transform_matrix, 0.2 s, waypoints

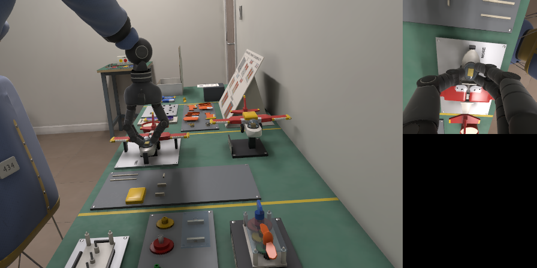R 498 124 64, -2 -1 -100, -100 -9 2, 17, tips 0 -20 176, 15 18 178, -15 20 178. Base. Camera 728 -858 398, -6 95 -32, 100 4 -6
matrix: 0.093 -0.996 -0.019 0.498 -0.996 -0.093 -0.005 0.124 0.003 0.020 -1.000 0.064; gripper: 0.017; thumb: 0.000 -0.020 0.176; index: 0.015 0.018 0.178; middle: -0.015 0.020 0.178
base: 0.000 0.000 0.000

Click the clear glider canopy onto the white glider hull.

matrix: 0.093 -0.996 -0.018 0.498 -0.996 -0.092 -0.005 0.125 0.003 0.018 -1.000 0.064; gripper: 0.002; thumb: 0.000 -0.005 0.170; index: 0.015 0.005 0.173; middle: -0.015 0.007 0.173
